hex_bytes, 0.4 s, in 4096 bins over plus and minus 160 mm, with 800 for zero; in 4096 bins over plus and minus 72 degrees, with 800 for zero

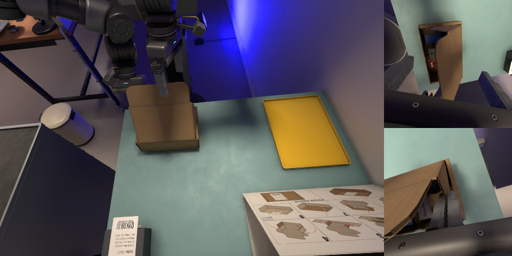R -245 529 377, 2 85 -52, -100 4 3, 2. L -91 389 380, -1 98 -20, -28 -20 -94, 110. Base. Camera 1522, -8 87 49, 100 9 0

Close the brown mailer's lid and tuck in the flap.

7FC7FA805804804803FF0752A708FD83E771655011800800800
